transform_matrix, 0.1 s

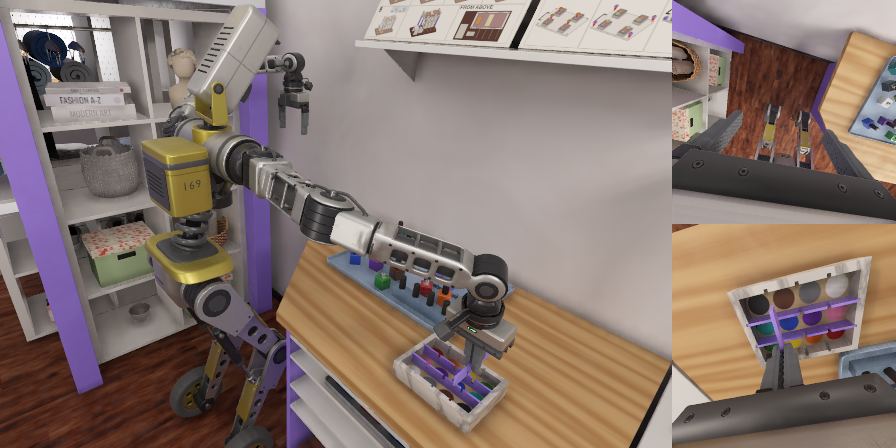R 142 -776 83, 17 0 -99, 4 100 0, 3. L 391 101 335, 0 0 -100, 0 -100 0, 110. Base. Camera -452 -981 628, 64 64 -43, 72 -69 5
right matrix: -0.984 0.043 0.172 0.142 0.043 0.999 -0.004 -0.776 -0.172 0.004 -0.985 0.083; gripper: 0.003
left matrix: 1.000 0.001 0.001 0.391 0.001 -1.000 -0.001 0.101 0.001 0.001 -1.000 0.335; gripper: 0.110
base: 0.000 0.000 0.000

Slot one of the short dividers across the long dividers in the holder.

right matrix: -0.985 0.042 0.170 0.131 0.041 0.999 -0.007 -0.783 -0.170 0.000 -0.985 0.073; gripper: 0.000
left matrix: 1.000 0.000 0.001 0.391 0.000 -1.000 -0.001 0.101 0.001 0.001 -1.000 0.334
